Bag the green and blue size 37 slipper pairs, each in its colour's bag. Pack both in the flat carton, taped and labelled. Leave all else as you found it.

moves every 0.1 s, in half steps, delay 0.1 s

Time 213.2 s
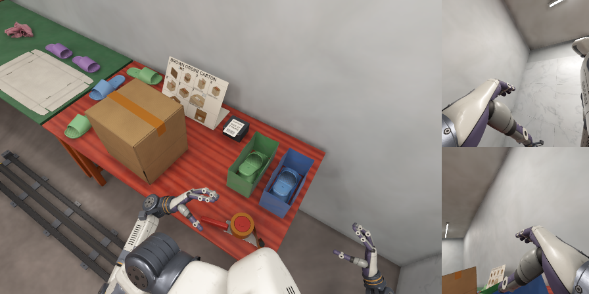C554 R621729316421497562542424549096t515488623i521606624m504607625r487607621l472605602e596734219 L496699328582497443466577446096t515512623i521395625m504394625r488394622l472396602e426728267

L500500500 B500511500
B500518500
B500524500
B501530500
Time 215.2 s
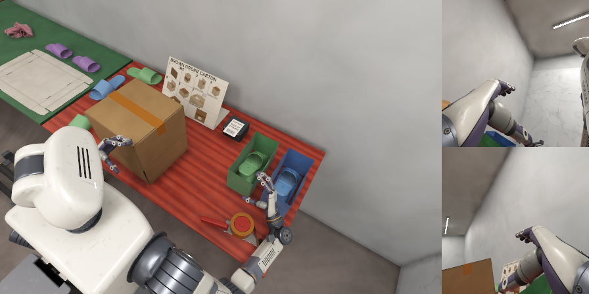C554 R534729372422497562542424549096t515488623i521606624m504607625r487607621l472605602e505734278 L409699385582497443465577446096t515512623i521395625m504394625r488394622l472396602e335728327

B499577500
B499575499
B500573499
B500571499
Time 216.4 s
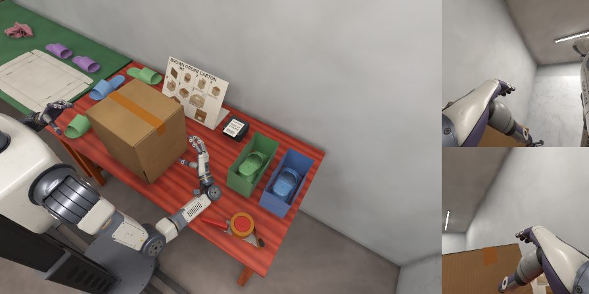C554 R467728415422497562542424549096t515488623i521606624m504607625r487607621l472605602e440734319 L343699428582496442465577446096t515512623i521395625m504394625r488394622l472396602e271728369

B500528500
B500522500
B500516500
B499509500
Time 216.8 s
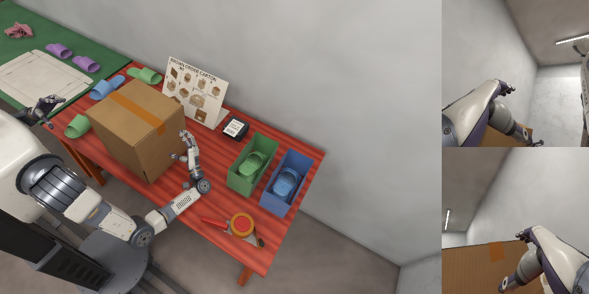C554 R458728421422497562542424549096t515488623i521606624m504607625r487607621l472605602e432734324 L334699434582496442465577446096t515512623i521395625m504394625r488394622l472396602e262728374

hold
hold
hold
hold
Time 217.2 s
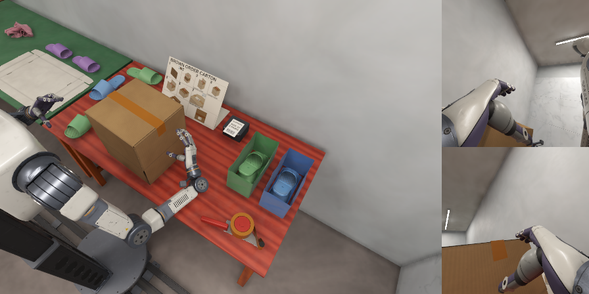C554 R457728421422497562542424549096t515488623i521606624m504607625r487607621l472605602e431734324 L333699434582497442465577446096t515512623i521395625m504394625r488394622l472396602e262728374

hold
hold
hold
hold
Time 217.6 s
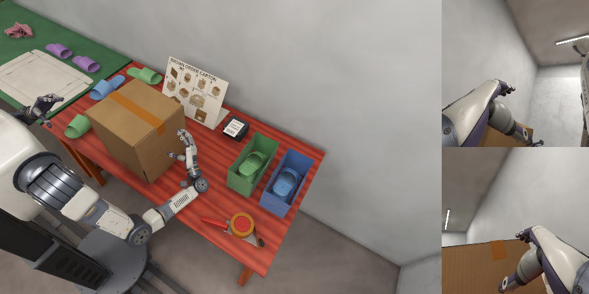C554 R457729421422497562542424549096t515488623i521606624m504607625r487607621l472605602e431734324 L333699434582496442465577446096t515512623i521395625m504394625r488394622l472396602e262728374

hold
hold
hold
hold
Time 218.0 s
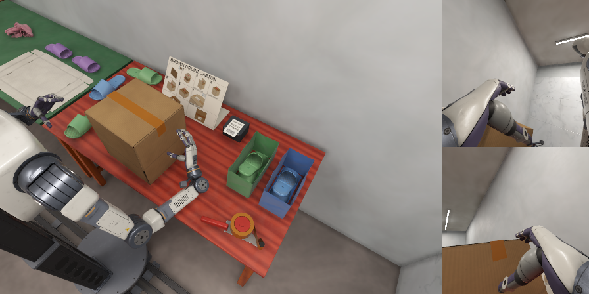C554 R457729421422497562542424549096t515488623i521606624m504607625r487607621l472605602e431734324 L333699434582497442465577446096t515512623i521395625m504394625r488394622l472396602e262728374

hold
hold
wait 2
R500508500e500508500 L500508500e500508500
R500524500e500524500 L500524500e500524500
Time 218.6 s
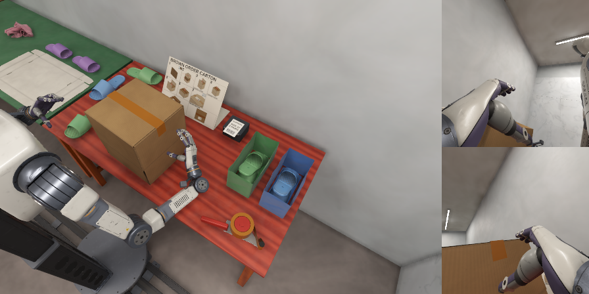C554 R457729421422497562542424549096t515488623i521606624m504607625r487607621l472605602e431735324 L333699434582497442465577446096t515512623i521395625m504394625r488394622l472396602e262728374

R500544500e498540501 L500544500e502540499
R500554500e500546503 L500554500e502548499
R500554500e500546503 L500554500e502548499
R500548500e501546502 L500548500e500546500
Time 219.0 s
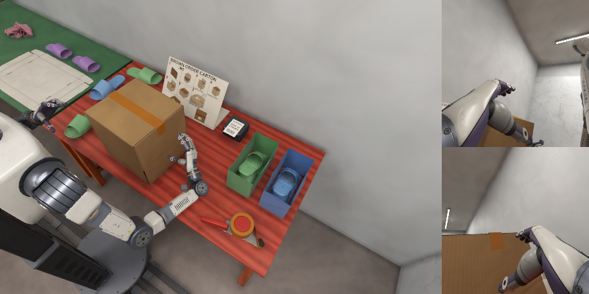C554 R457739421422497562542424549096t515488623i521606624m504607625r487607621l472605602e431743325 L333709434582496442465577446096t515512623i521395625m504394625r488394622l472396602e262736374

R500540500e500546497 L500540500e498546501
R500524500e502536496 L500522500e497536502
R500508500
L500500500
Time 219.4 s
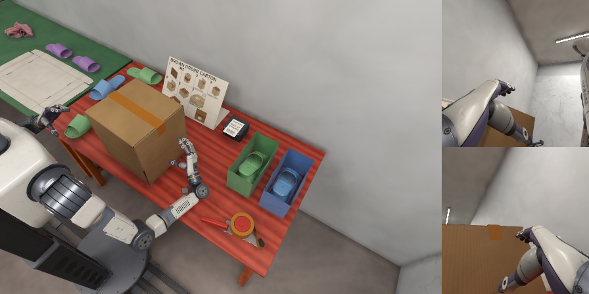C554 R457744421422497562542424549096t515488623i521606624m504607625r487607621l472605602e431750324 L333714434582497442465577446096t515512623i521395625m504394625r488394622l472396602e262743374

hold
hold
hold
hold
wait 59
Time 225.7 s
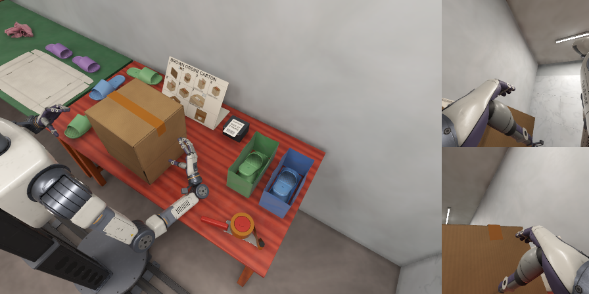C554 R457744421422497562542424549096t515488623i521606624m504607625r487607621l472605602e431750324 L333714434582497442465577446096t515512623i521395625m504394625r488394622l472396602e262743374

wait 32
R498500501 L520520535
R497500502 L543540571
R497502505 L558552597
R498502507 L558552597e547526595
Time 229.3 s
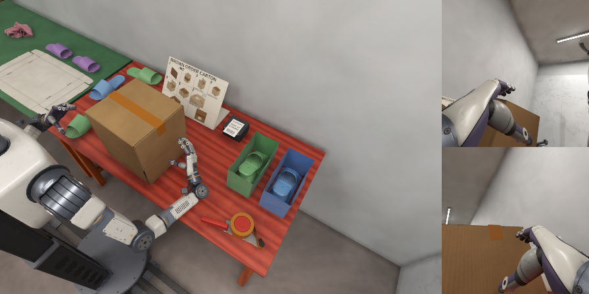C554 R457744422422497562542424549096t515488623i521606624m504607625r487607621l472605602e431750324 L339720445581496442465577446096t515512623i521395625m504394625r488394622l472396602e267748386

R497500505 L556550593e549518594
L555550592e553512593
R495500504 L555550592e559508591
L556550593e561502590
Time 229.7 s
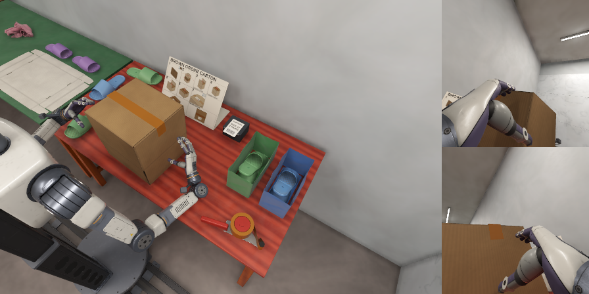C554 R456744423422497562542424549096t515488623i521606624m504607625r487607621l472605602e431750325 L352731466581496442465577446096t515512623i521395625m504394625r488394622l472396602e278750405

R497502505 L556550593
R497500502500498500500 L556550593
R495500504 L556552591
R494500505 L556548583
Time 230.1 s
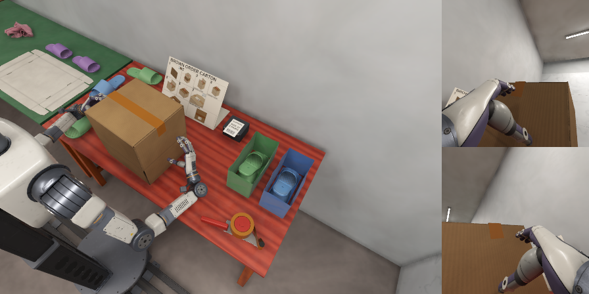C554 R455744423421497562542424549096t515488623i521606624m504607625r487607621l472605602e431750326 L361740482581496442465577446096t515512623i521395625m504394625r488394622l472396602e292748423

R480500516 L553532545
R464500526 L547514498
R457498529 L542504469
R460498527 L535500467
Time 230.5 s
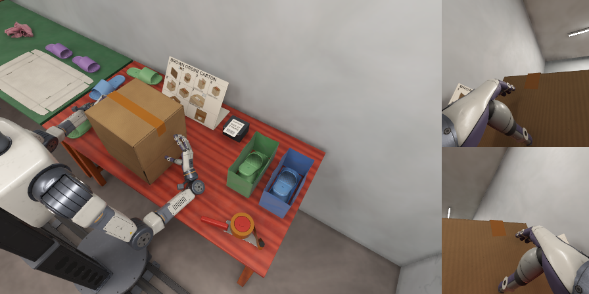C554 R450744427421497562542424549096t515488623i521606624m504607625r487607621l472605602e428751327 L371744486581496442465577446096t515512623i521395625m504394625r488394622l472396602e301747429

R467498523 L531500475
R475502520 L525502483e500506484
R486502511 L515500490
R491496505 L508496491t500499500
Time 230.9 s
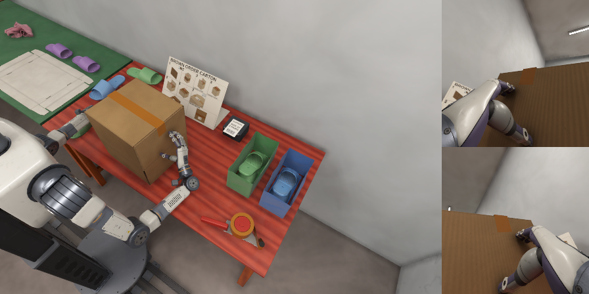C554 R446744431421497562542424550096t516487622i521606624m504607625r487607621l472605602e425752328 L375744483582497442465577446096t515513623i521395625m504394625r488394622l472396602e301748426

R494472502500500503500t499501501 L510472487496498501500
R499446498495500507500t499502501m500499501e507496474 L514446482491498505500
R502434493484498512500m500500501e518492458 L515434478483498511500t502497501
R503438490475496520500t501504501 L515440473474498518500t503495502m500498500
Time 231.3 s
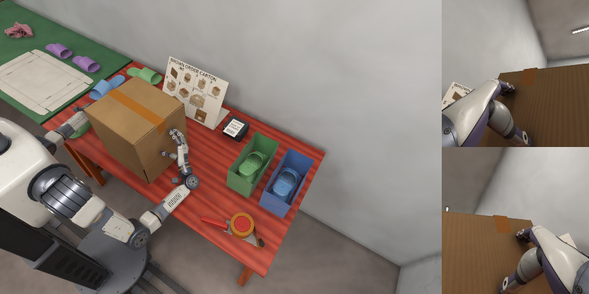C554 R447736430421497562544428553096t513486622i521606624m504606625r487607621l472605602e427751324 L376736481582498443462572442096t513515622i521395625m504395625r488394622l472396602e297749422

R503450490470496524500t502504501 L516450472468498520500
R502458493469498525500 L515458473466498522500t504495502
R502466493466498524500t503504501m501500501 L514466476465498523500t504495502
R501470494467498526500t502506503i500498501m501499501 L514470476465498523500t504494502
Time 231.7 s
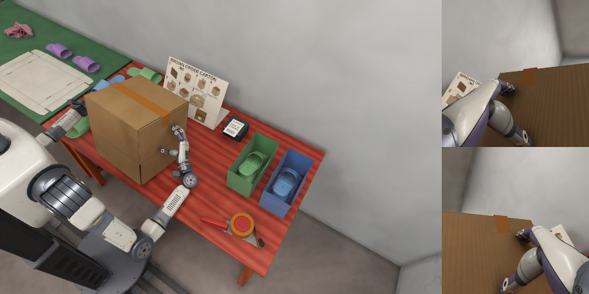C554 R449728427421499561553449568096t514486622i521606624m503607625r487607621l472605602e434747313 L378728478583498445453551428096t514514622i521395625m504394625r488394622l472396602e287749417

R501476494467498526500t501510503i500496501m501497500 L514478479465496523500t504494502m500499501e436482500
R498486497469498525500t501507503i500497501 L512486480466498522500t504494502
R496492498467498523500t501505502i500501500m500498500e558448454 L512494483465498523500t504493502
R496494498466500524500 L512496483465498523500
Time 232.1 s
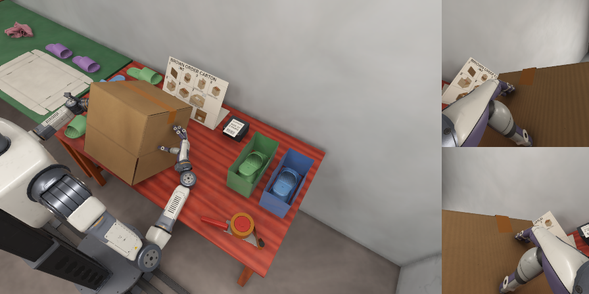C554 R451725426420500560558475577096t513488623i521601626m504606625r487607621l472605602e444739303 L379725475584499446448526419096t515513623i521395625m504392625r488394622l472396602e275745419

R496496498466500524500t502503501i500503499m500499501 L512496483465496523500
R496496498467500523500t502502501 L512496483465496523500
R496496498467500523500i500501500m501500501 L512496483465496520500t503493502m501501500
R494496499466500524500t502501501i500501500 L512496483465498523500t503492502
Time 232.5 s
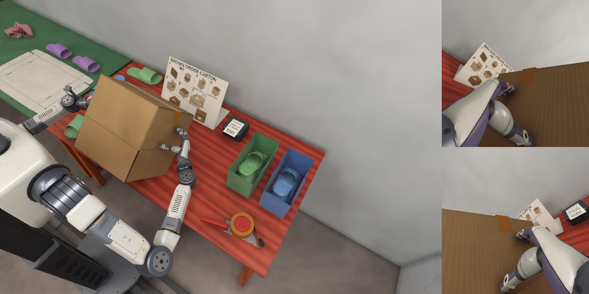C554 R452725425420501560560502580096t513488623i521604625m503606625r487607621l472605602e457725297 L380725474585500447447498415096t515513622i521395625m504392626r488394622l472396602e263735426

R493496498467500526500 L512496483465498523500t503493502
R493496498467498526500m501500500 L512496483465498523500t503494501m501502500
R493496498466498524500 L514498482465496523500t502495501
R493494498465500523500 L512498480466496524500m500503501
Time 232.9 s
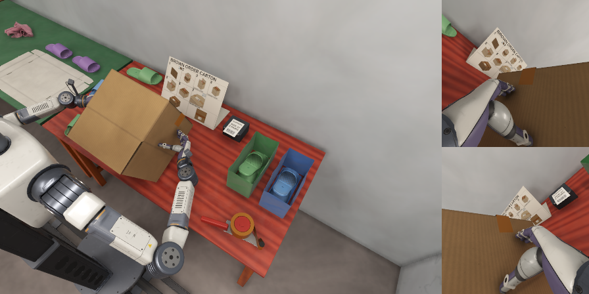C554 R454724424419502559556530577096t513488623i521605625m503607625r487607621l472605602e468709295 L381724472585501447449470419096t516513622i521395625m504391625r488394622l472396602e256722437

R493496498467500523500 L512500483466496524500
R493498498467500523500t503503501 L510502484466496524500m500504501
R492504499466500524500t502504501i500499500 L510506484466496524500
R492508499465500523500t502508502i500497501m501498501 L509510485466496524500m500505501
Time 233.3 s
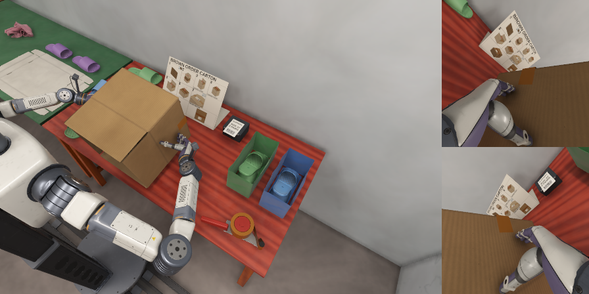C554 R455724422418502558549555567096t513487623i521604625m503607625r487607621l472605602e474697297 L382724470585501447456445429096t516512622i521395625m504391625r488394622l472396602e254711444

R492514499465500523500t502512503i500496501m501496501 L510516487466496524500
R493518501463500521500t502508503i500498501m501497501 L510520487466496524500m500506501
R491522502465500520500t502505502i500501500 L511522489466496524500
R491522502465502520500t502503501 L511522489465498527500t501497500m501505501
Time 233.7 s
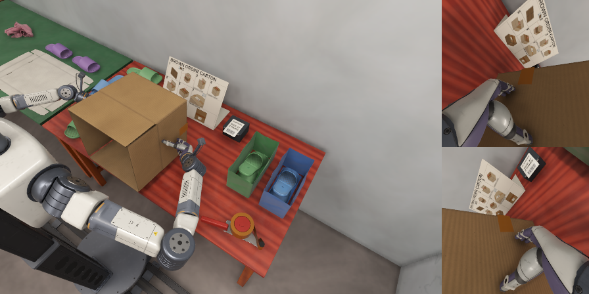C554 R456728421417503556538576552096t513490624i521602625m503607625r487607621l472605602e476694300 L382728469585502447467424444096t516511623i521395625m504393625r488394622l472396602e256709448

R491522502463502521500t502501500i500502499m501499500e511494527 L512524486465498527500m501505501
R491520502463500521500 L512522486467498526500e525496521
R491520502463500521500t502501500i500502499 L512524486466498524500
R491522502465500520500t502500501 L511522489467498526500
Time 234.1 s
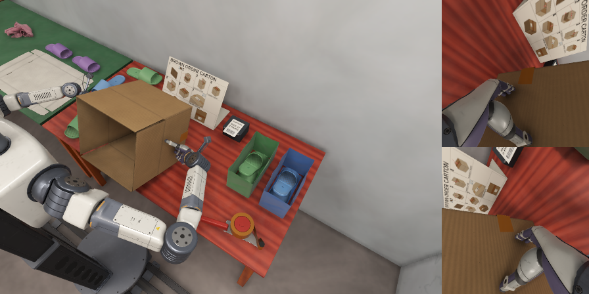C554 R456732421417503555525591532096t514489623i521601626m504606625r487607621l472605602e477694304 L382732468585502447480409464096t516511622i521395625m504395625r488394622l472396602e260709451

R491522502463500521500 L510524487465498527500
R492522503463500521500 L511522489467498526500
R492522503463500521500t501500500 L510524487467498526500t500497501m500501501
R491526505465500520500 L511528489467500526500
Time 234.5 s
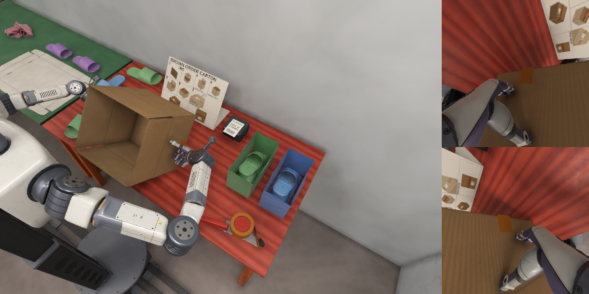C554 R457738420416504554509599506096t514489623i521601626m504606625r487607621l472605602e478696310 L383738467585503447497401489096t516511622i521395625m504396626r488394622l472396602e265710454

R491530505465498520500 L510534490467500526500
R489538506463498521500 L510538490467500526500m499500500
R489542506465500523500 L510544490466500524500m499499500
R488544507463500521500 L509546493466502524500
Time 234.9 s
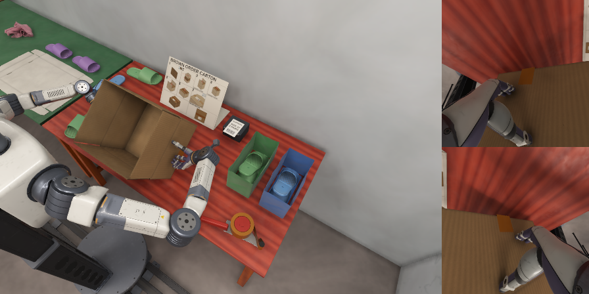C554 R457745420416504554495599486096t514489623i521601626m504606625r487607621l472605602e478700318 L383745467584503447510401510096t516511623i521395625m504396626r488394622l472396602e271713455

R488544507465498520500t501500500 L509548493466502524500m500499500
R488544507466498522500 L509546493467502526500t500497500m500499499
R488548507465498523500 L508548491467502526500m500498499
R488546507463498521500 L508546491467502526500
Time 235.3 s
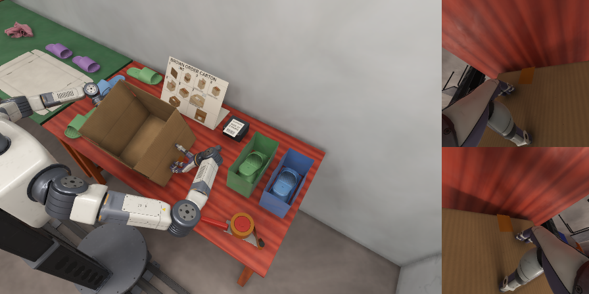C554 R457756420415503552479590461096t514489623i521601626m505606625r487607621l472605602e477705328 L383755467584503446526410536096t516510622i521395625m504394625r488394622l472396602e280717457

R488548507463498521500 L508552491466502524500t499498501
R491550507466498519500m499500501 L511554491469504525500
R491548507476498514500 L511550491478504517500
R491538507488498507500 L509538493489504511500t498497501
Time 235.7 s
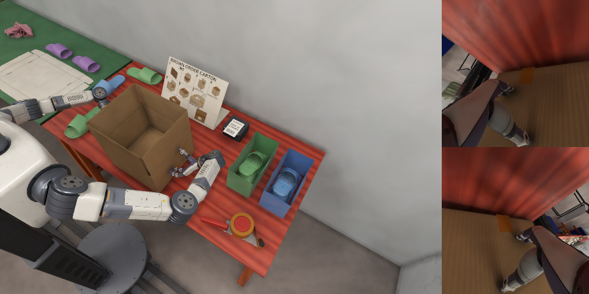C554 R457765420415503552469578445096t514488623i521601626m505606625r487607621l472605602e473710339 L383765467584502445536422551096t516512622i521395625m504394625r488394622l472396602e289721457

R488520507494498502500 L508522491
R491506505 L507506492m500500501
R500498500 L496500498t500495501
R512494493 L485496507t501495501
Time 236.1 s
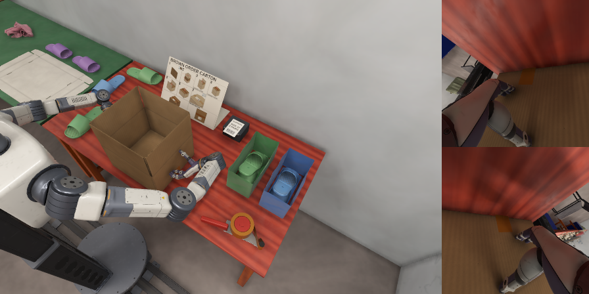C554 R457767419414503552469576444096t514488623i521601626m504606625r487607621l472605602e472712341 L383767467583503444538424552096t514512622i521395625m504394626r488394622l472396602e291721457

R523482487 L476486514
R529470482t500499500i500505498e514476486 L472472520t501501501
R526458482 L472458517t501503500
R523456484 L477456516t500503500
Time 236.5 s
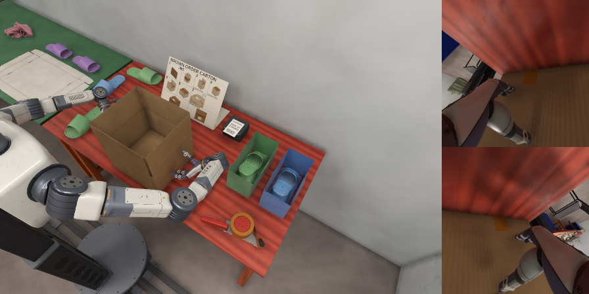C554 R462762417414504551469576443096t515487623i521601626m504606626r487607621l472605602e475708339 L378763470583504444538424552096t515510623i521395625m504393626r488394622l472396602e287719458

R515470490 L485468510
Lt500501500
R500498500
hold
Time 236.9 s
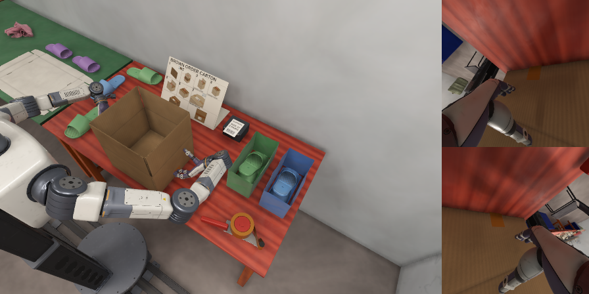C554 R464759415414504551469576443096t515487623i521601626m504606626r487607621l472605602e476707337 L376759471583504444539424552096t515512623i521395625m504393626r488394622l472396602e285717458

R500500500
R506498498499500496500t500492496i500515493m500511493r500511493l500508495 L500496503504502492500
R517496492495498491500t501483491i500528483m500522485r500521486l498517485 L500490510511508481500
R525492490492498486500t501478485i500525484m500520486l497519482 L500486516518512471500e500494503
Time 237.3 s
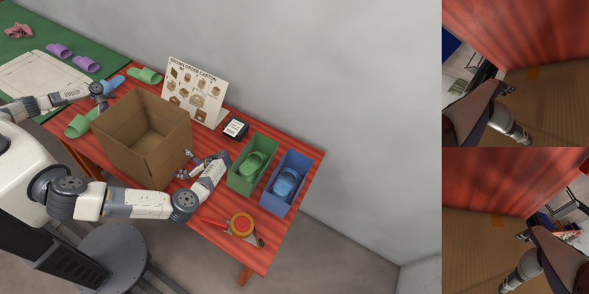C554 R466758414414508550473576442096t515476617i521620617m504621616r487621612l471616593e476706337 L376757472581500441534419547096t515512623i521395625m504393626r488394622l472396602e285717458

R529492488490498485500t501484487i500515487 L501484517520514467500
R529492488492498483500t501491491i500506493m500506494r500506494l499505494 L501484517520514467500
R529492488492496483500t498497497m500503497r500504496 L500484516519514470500
R527490489492496483500t499499499 L501482514521512468500
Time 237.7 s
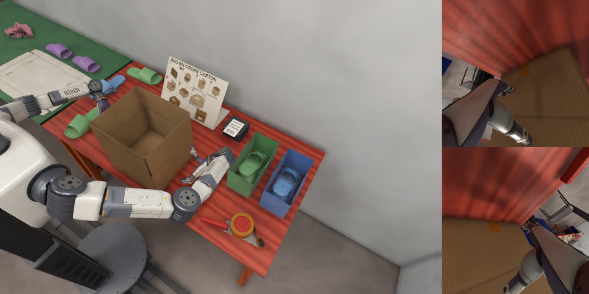C554 R471757412415519549481576437096t516464607i521629607m504630609r487630605l469624584e478702336 L376754475575492434520408534096t515512623i521395625m504393626r488394622l472396602e286717459

R527490489490496485500l500501499 L501482517521512468500
R526492487490496485500 L501482517521514468500
R527492489492498483500 L501482517521514468500
R527492489492498483500 L501482514521514468500
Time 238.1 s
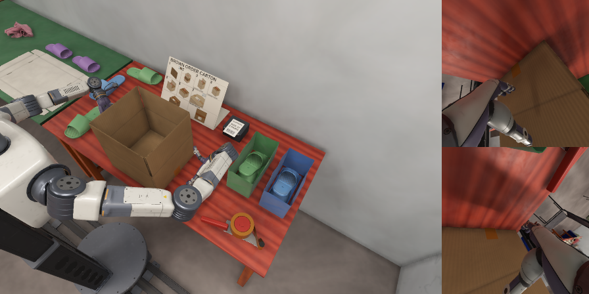C554 R476756410416531545491573433096t515464607i521630607m504630608r487631604l469625583e479698336 L376750478566487426502402519096t515512623i521395625m504393626r488394622l472396602e287717459

R527492489492498483500 L501482514522514470500
R527490489490496485500 L501480517522514470500
R526492487490496485500 L501482517522512470500
R527492489490496485500 L501482517522512470500
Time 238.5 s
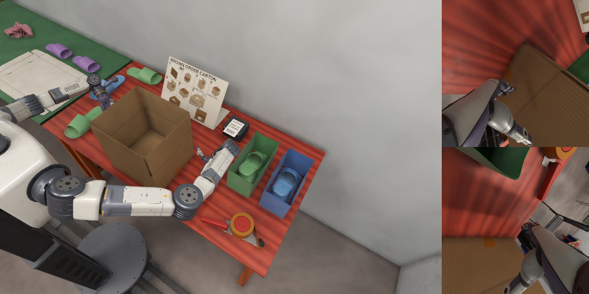C554 R482755407419542541500570428096t515464607i521630607m504630608r487631604l469625583e480695336 L375747481555486418482402505096t515512623i521395625m504393626r488394622l472396602e289717459

R526492487491496482500 L502480516525512470500
R527490489491498482500 L502478516525514470500
R526492487492498483500 L501480514525514470500
R525492490490498485500 L501480514523514471500
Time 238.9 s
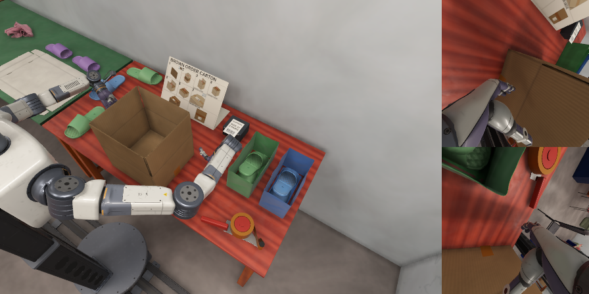C554 R487753405424554537509564424096t515464607i521630607m504630608r487631604l469625583e481692336 L375743483545490411462408492096t515512623i521395625m504393626r488394622l472396602e291716460

R525492490490496485500 L500480516523512471500
R525492490492496483500 L501480517523512471500
R527492489492496483500 L500480516523512471500
R526494487492498483500 L501478514526514472500
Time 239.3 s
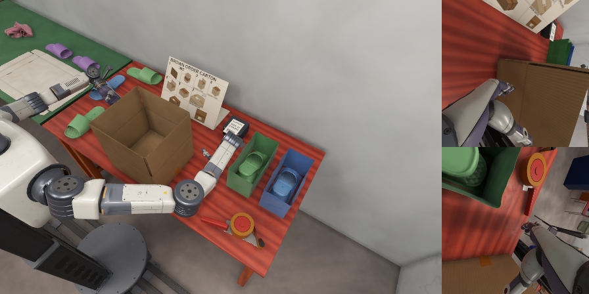C554 R492752402430564531518558421096t515464607i521630607m504630608r487631604l469625583e481690337 L375739486536497407444419481096t515512623i521395625m504393626r488394622l472396602e293715461

R524494489490498485500e504482505 L501478514526514472500
R525492490490496485500 L501478514526512472500
R525492490492496483500 L500478516526512472500e503488508
R524492489492496483500 L500480516527512473500
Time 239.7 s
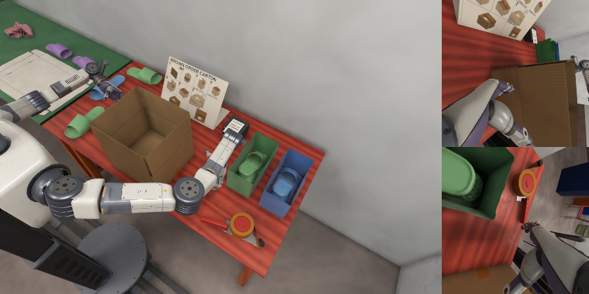C554 R498751400437573526526551418096t515464607i521630607m504630608r487631604l469625583e482687337 L375735489527508404428436474096t515512623i521395625m504393626r488394622l472396602e295714462

R526492487492498483500 L498480514527512473500
R527492489490498485500 L500478513527512473500
R525494490490498485500 L500478513526512475500
R525494490491496482500 L501478514527512473500
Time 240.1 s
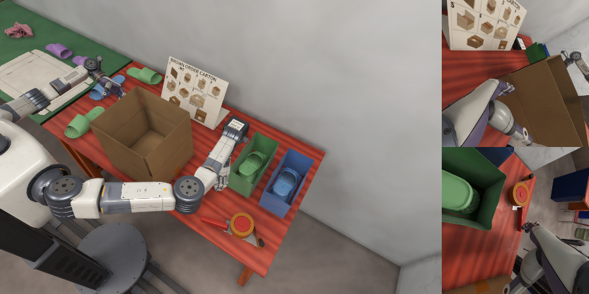C554 R503750398445581520532543416096t515464607i521630607m504630608r487631604l469625583e482685338 L374732492522522405415456470096t515512623i521395625m504393626r488394622l472396602e296712463

R524492489491496482500 L500478513527512473500
R524492489492496483500 L500478513527512473500
R524492489490498485500 L500476513529512475500
R525494490490498485500 L500478513529512475500
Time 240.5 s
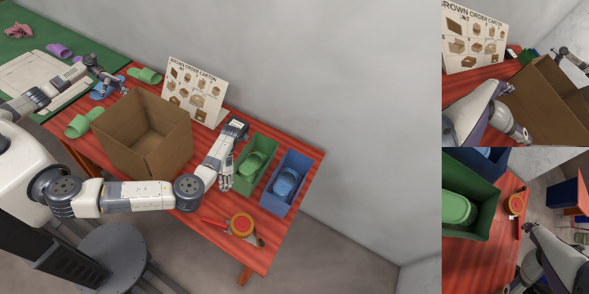C554 R509748395456589513539532414096t515464607i521630607m504630608r487631604l469625583e482683338 L374727495519538410406480472096t515512623i521395625m504393626r488394622l472396602e297710464

R525494490492496483500 L500478513529512475500
R525494490492496483500 L497480512529510475500
R526494487492496483500 L497478512530510476500
R524494489492498483500 L497478512530510476500
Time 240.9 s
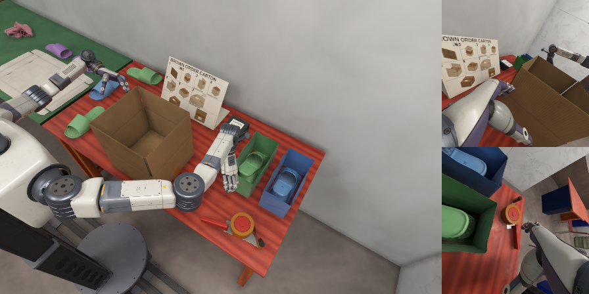C554 R514748393464593508544524414096t515464607i521630607m504630608r487631604l469625583e482682339 L374724498520551416403499476096t515512623i521395625m504393626r488394622l472396602e298709465

R524494489492498483500 L497476512531512475500
R525494490490498485500 L499480511530510476500
R525494490489496483500 L499478511530510476500e492492503
R524494489492496483500 L497480510530510476500
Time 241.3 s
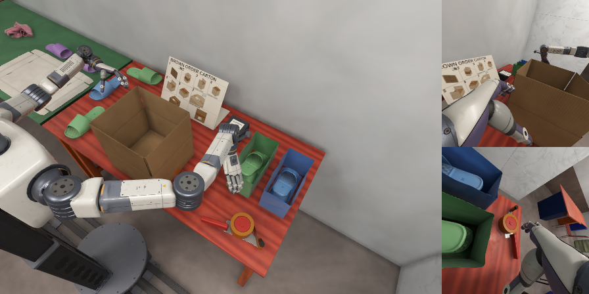C554 R519747390475597501548514413096t515464607i521630607m504630608r487631604l469625583e483681339 L374720500524564427403519485096t515512623i521395625m504393626r488394622l472396602e298708466

R524494489492496483500e501490502 L496478511531510475500
R526494487492498483500 L496478511531510475500
R525494490491498482500 L496480511531510478500
R524496489490498485500 L497480512531510478500
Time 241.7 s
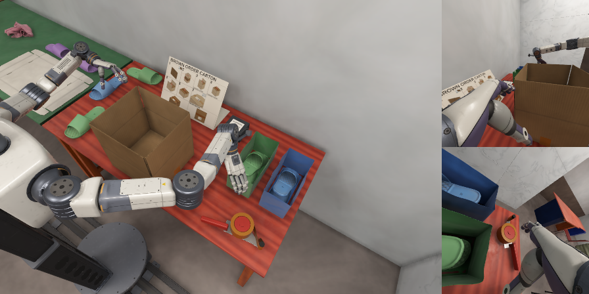C554 R525745388486599495550503414096t515464607i521630607m504630608r487631604l469625583e483680340 L373716503531574440407537498096t515512623i521395625m504393626r488394622l472396602e296707466

R524494489490496485500 L499480511531510478500
R524494489492496483500 L497480510533508477500
R524494489492496483500 L496480508532508480500
R524494489492498483500 L495480509532508480500
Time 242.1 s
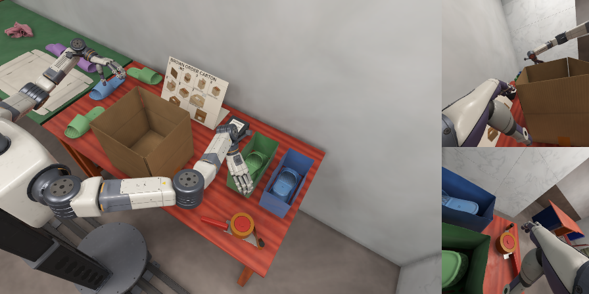C554 R530744385497599489552492415096t515464607i521630607m504630608r487631604l469625583e483679340 L373713506539580455414549513096t515512623i521395625m504393626r488394622l472396602e295707466

R525494490492498483500 L496480511532510480500
R525496490492498483500 L496482511533510477500
R526496487489496483500 L496482511534508478500
R520496490492496486500 L496486508525506483500
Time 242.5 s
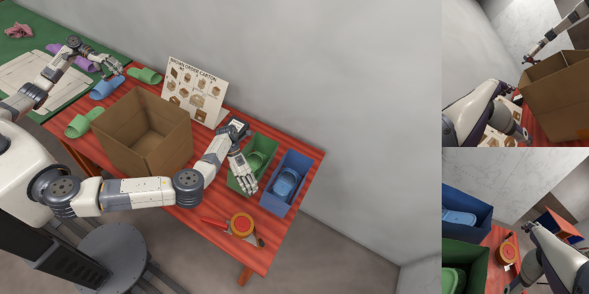C554 R536743383508598483552481417096t515464607i521630607m504630608r487631604l469625583e482680340 L373709508549582471423556531096t515512623i521395625m504393626r488394622l472396602e295707466

L498492504514504492500
hold
hold
hold
B500497503
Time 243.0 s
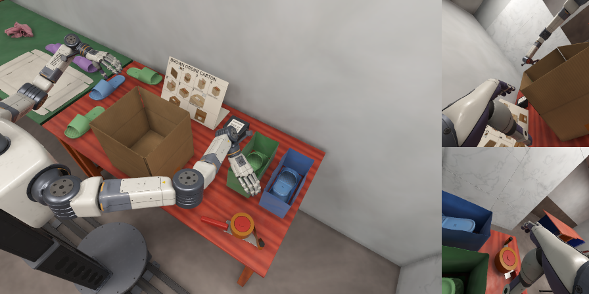C554 R537743382512598481553478418096t515464607i521630607m504630608r487631604l469625583e483680340 L372708509551582476426557536096t515512623i521395625m504393626r488394622l472396602e295707466

B501488513
B501474528
B500460543
B498448555
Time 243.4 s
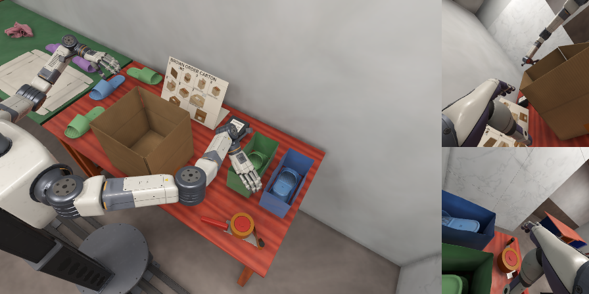C554 R540742389513597482557478421096t515464607i521630607m504630608r487631604l469625583e490680345 L369708508553582478424557532096t515512623i521395625m504393626r488394622l472396602e294707458

B496440564
B493436568
B490435569
B488437568
